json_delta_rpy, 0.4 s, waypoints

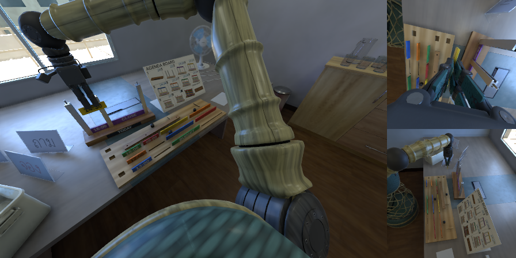R 725 20 260, 0 -1 -100, 100 4 0, 5. Camera 116 -49 545, 58 -43 -69, -59 -81 0

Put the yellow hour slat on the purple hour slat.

{"arm": {"position": {"x": 41.4, "y": 37.9, "z": 32.5}, "rotation": {"roll": 0.4, "pitch": -0.1, "yaw": -1.1}, "grip": 0.00}}
